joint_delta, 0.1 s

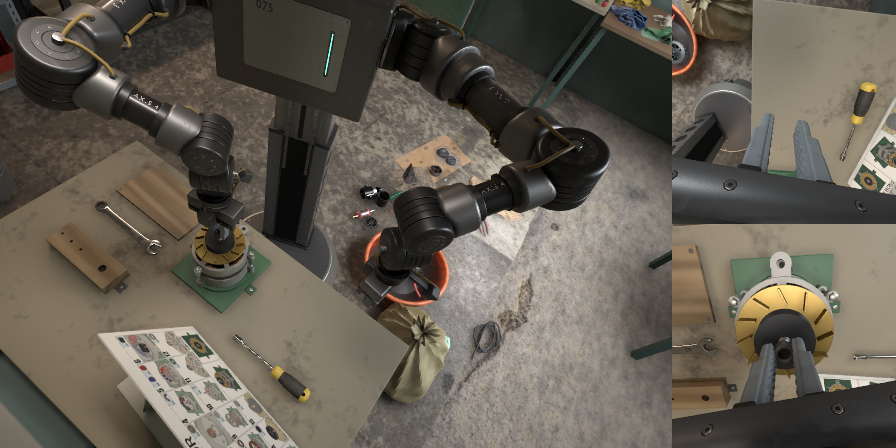R joints 93 5 -114 110 -67 -5 -156, 416 -54 184, 0 0 -100, 19 98 0, 18. L joints 101 45 -116 111 -70 1 37, 480 320 232, 0 -1 -100, 88 -48 1, 22. Torso joints 888. Base. Camera 860 194 973, -58 0 -81, -25 95 18

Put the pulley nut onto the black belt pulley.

R494499497495502495496482 L500500500501500500500500 B500500500
